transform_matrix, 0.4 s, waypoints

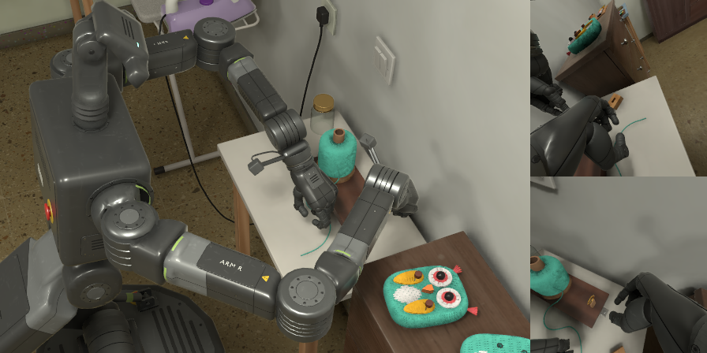R 589 -181 130, -21 40 -89, 98 8 -19, 5, tips 15 33 125, 16 61 126, 6 44 75, -10 40 66, -21 39 59. L 454 -127 68, -1 1 -100, -35 94 1, 8, tips 18 -31 106, 18 -63 108, 6 -44 74, -9 -40 66, -21 -39 60. Base. Camera -33 -1079 1414, 25 62 -75, 93 -37 0
right matrix: -0.001 0.979 -0.205 0.589 0.913 0.084 0.399 -0.181 0.408 -0.187 -0.894 0.130; gripper: 0.005; thumb: 0.015 0.033 0.125; index: 0.016 0.061 0.126; middle: 0.006 0.044 0.075; ring: -0.010 0.040 0.066; little: -0.021 0.039 0.059
left matrix: -0.936 -0.353 -0.006 0.454 -0.353 0.935 0.008 -0.127 0.003 0.009 -1.000 0.068; gripper: 0.008; thumb: 0.018 -0.031 0.106; index: 0.018 -0.063 0.108; middle: 0.006 -0.044 0.074; ring: -0.009 -0.040 0.066; little: -0.021 -0.039 0.060
base: 0.000 0.000 0.000

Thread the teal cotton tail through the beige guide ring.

right matrix: 0.000 0.979 -0.205 0.589 0.913 0.084 0.399 -0.181 0.408 -0.187 -0.894 0.130; thumb: 0.015 0.032 0.125; index: 0.015 0.061 0.126; ring: -0.010 0.041 0.065; little: -0.021 0.040 0.059
left matrix: -0.985 -0.172 0.001 0.459 -0.172 0.985 -0.003 -0.158 0.000 -0.003 -1.000 0.024; thumb: 0.018 -0.031 0.107; index: 0.018 -0.064 0.107; middle: 0.006 -0.044 0.075; little: -0.021 -0.040 0.059
